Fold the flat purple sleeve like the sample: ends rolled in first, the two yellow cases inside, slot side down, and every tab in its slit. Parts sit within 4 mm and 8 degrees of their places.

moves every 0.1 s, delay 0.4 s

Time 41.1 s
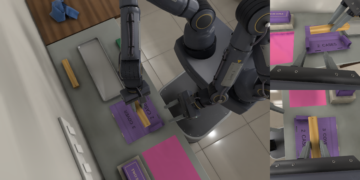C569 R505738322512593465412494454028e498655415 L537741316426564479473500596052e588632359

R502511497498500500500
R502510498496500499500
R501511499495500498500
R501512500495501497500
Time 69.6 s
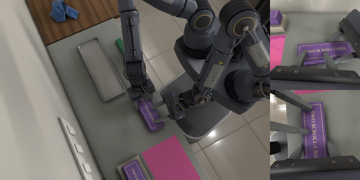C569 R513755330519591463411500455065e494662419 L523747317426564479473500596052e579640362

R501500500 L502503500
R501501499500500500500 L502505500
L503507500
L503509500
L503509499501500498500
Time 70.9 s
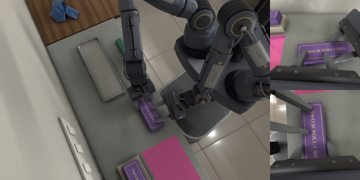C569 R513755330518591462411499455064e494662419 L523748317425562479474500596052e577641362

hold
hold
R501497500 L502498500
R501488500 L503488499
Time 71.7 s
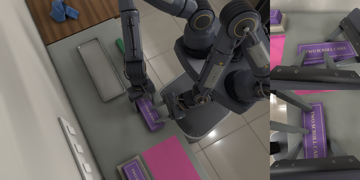C569 R513754330519591462411500455087e495662419 L523747317426564480473500596052e579639361

R488476526e512493531 L518485493504501484500
R489485524 L510491495502500490500
R493490518 L504496497500500496500
R497494510
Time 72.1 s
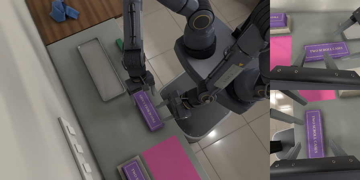C569 R511738334518591462410499455087e499654426 L529736315435574483474499597052e594625350

hold
hold
R501500500
hold
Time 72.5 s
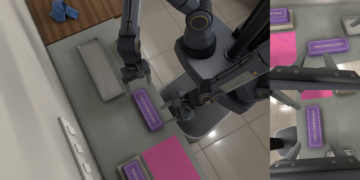C569 R507733343518591462410499455087e504651438 L532733313444582485475500597052e606620334

hold
hold
hold
hold
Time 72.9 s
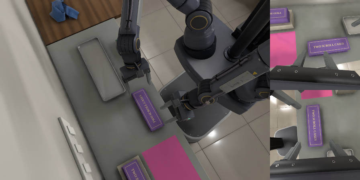C569 R507732343518591462411499455087e505651438 L532733313444582485475500597052e606620334

hold
hold
hold
hold
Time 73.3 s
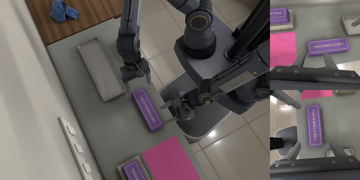C569 R507732343518591462411499455087e505651438 L532733313444582485475500597052e606620334

done
